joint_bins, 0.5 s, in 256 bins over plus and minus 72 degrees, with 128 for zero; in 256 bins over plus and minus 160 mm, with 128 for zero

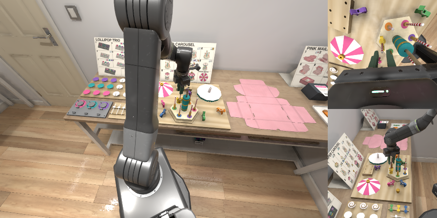R joints 38 34 87 0 58 -127, 403 -346 158, 1 0 -100, -100 1 -1, 22. Torso joints 428. Camera -98 -31 685, 59 -24 -77, -38 -92 0

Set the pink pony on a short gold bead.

119 125 134 128 125 201 62 128
